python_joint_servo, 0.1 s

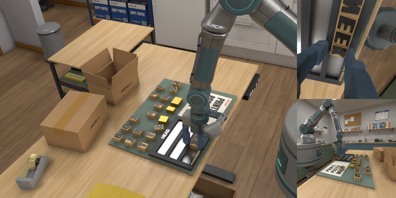R joints 4 44 125 1 11 -78, 455 -32 37, 0 0 -100, -95 30 0, 42. Torso joints 253. Base. Camera 362 856 982, 23 -75 -62, -97 -21 -10
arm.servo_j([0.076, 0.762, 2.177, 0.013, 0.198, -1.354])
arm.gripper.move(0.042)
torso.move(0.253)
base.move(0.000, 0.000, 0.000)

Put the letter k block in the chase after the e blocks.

arm.servo_j([0.076, 0.762, 2.177, 0.011, 0.197, -1.353])
arm.gripper.move(0.050)
